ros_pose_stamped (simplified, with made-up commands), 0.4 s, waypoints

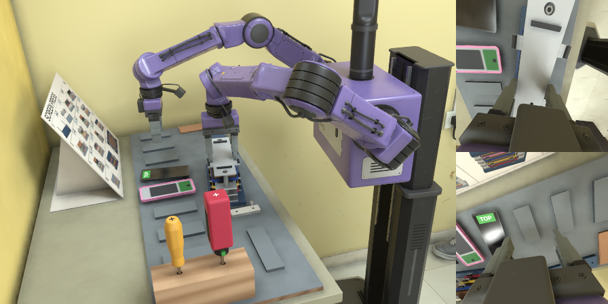R 623 -180 104, 0 0 -100, -1 -100 0, 76. L 440 45 117, 0 0 -100, -100 3 0, 55. Base. Camera 514 1118 662, -7 -89 -45, -99 11 -6
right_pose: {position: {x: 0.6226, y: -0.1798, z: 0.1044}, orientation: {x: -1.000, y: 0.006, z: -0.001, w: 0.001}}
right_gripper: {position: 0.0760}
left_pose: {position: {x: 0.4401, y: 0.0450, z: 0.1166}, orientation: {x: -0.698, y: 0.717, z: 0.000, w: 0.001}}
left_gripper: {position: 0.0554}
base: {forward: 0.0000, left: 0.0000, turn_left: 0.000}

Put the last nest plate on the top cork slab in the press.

right_pose: {position: {x: 0.6222, y: -0.1798, z: 0.1040}, orientation: {x: -1.000, y: 0.006, z: -0.001, w: 0.001}}
left_pose: {position: {x: 0.4403, y: 0.0451, z: 0.0954}, orientation: {x: -0.701, y: 0.713, z: -0.001, w: 0.000}}
left_gripper: {position: 0.0494}
